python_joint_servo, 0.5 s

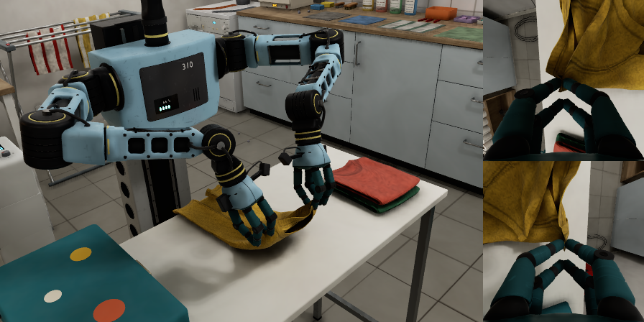R joints 95 40 -102 105 76 -63 67, 530 -95 111, 34 17 -93, 94 0 34, 0, tips 19 -6 130, 19 10 131, -19 5 131, -19 -4 132. L joints 95 37 -102 103 77 -63 69, 531 81 112, 33 -18 -93, -94 0 -34, 0, tips 19 6 131, 19 -10 132, -19 -4 131, -19 4 131. Torso joints 665. Base. Camera 1103 -593 688, -69 56 -47, 65 76 -6
right.servo_j([1.656, 0.698, -1.781, 1.830, 1.331, -1.104, 1.178])
right.gripper.move(0.000)
right.move_thumb(0.019, -0.006, 0.130)
right.move_index(0.019, 0.010, 0.131)
right.move_middle(-0.019, 0.005, 0.131)
right.move_ring(-0.019, -0.004, 0.132)
left.servo_j([1.662, 0.652, -1.785, 1.805, 1.343, -1.101, 1.196])
left.gripper.move(0.000)
left.move_thumb(0.019, 0.006, 0.131)
left.move_index(0.019, -0.010, 0.132)
left.move_middle(-0.019, -0.004, 0.131)
left.move_ring(-0.019, 0.004, 0.131)
torso.move(0.665)
base.move(0.000, 0.000, 0.000)

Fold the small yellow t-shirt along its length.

right.servo_j([1.712, 0.798, -1.786, 2.089, 1.110, -1.127, 1.380])
right.move_thumb(0.019, 0.025, 0.108)
right.move_index(0.019, -0.035, 0.093)
right.move_middle(-0.019, -0.038, 0.091)
right.move_ring(-0.019, 0.039, 0.090)
left.servo_j([1.728, 0.747, -1.799, 2.067, 1.118, -1.121, 1.408])
left.move_thumb(0.019, -0.026, 0.107)
left.move_index(0.019, 0.037, 0.090)
left.move_middle(-0.019, 0.038, 0.091)
left.move_ring(-0.019, -0.038, 0.091)
